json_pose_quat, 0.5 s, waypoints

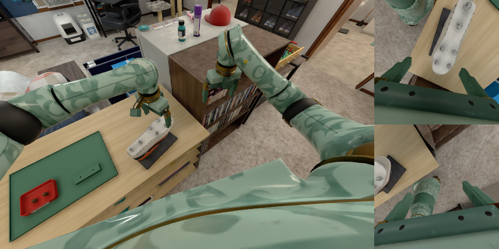R 440 -269 314, 0 0 -100, 0 -100 0, 110. L 440 -6 274, 1 0 -100, 79 62 1, 106. Base. Camera 91 -22 712, 53 -17 -83, -31 -95 0
{"right": {"position": [0.440, -0.269, 0.314], "rotation": [0.001, -1.000, 0.000, 0.000], "gripper": 0.110}, "left": {"position": [0.440, -0.006, 0.274], "rotation": [0.007, 0.437, 0.900, 0.000], "gripper": 0.106}, "base": [0.000, 0.000, 0.000]}

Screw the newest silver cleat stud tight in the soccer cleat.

{"right": {"position": [0.441, -0.269, 0.314], "rotation": [0.000, -1.000, 0.000, 0.000]}, "left": {"position": [0.434, -0.003, 0.280], "rotation": [0.001, 0.437, 0.899, 0.004], "gripper": 0.110}}
